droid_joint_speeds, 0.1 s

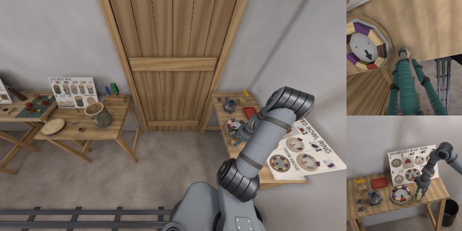R joints -30 35 43 120 8 6 15, 576 56 55, 20 0 -98, -48 -87 -10, 47. Torso joints 853. Base. Camera 3 211 821, 52 35 -78, 57 -82 0

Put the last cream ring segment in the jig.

[0.01, -0.01, 0.02, 0.01, 0.06, -0.04, -0.03, 0.63, 0.000, 0.000, 0.000, 0.00]
